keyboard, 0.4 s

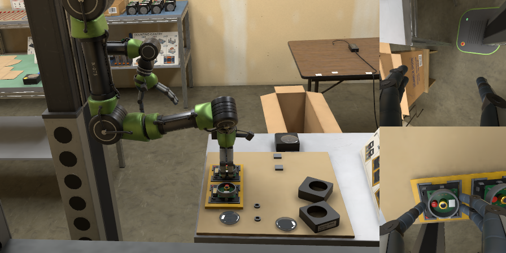R 72 778 1247, 0 100 0, -10 0 -99, 63, tips 0 -41 145, 12 39 147, -12 39 147. L -171 732 1646, 33 94 -4, -94 34 11, 126, tips 0 75 145, 12 -74 147, -12 -74 147. Base. Camera 1762, -3 45 89, 100 6 0

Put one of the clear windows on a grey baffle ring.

R> r14
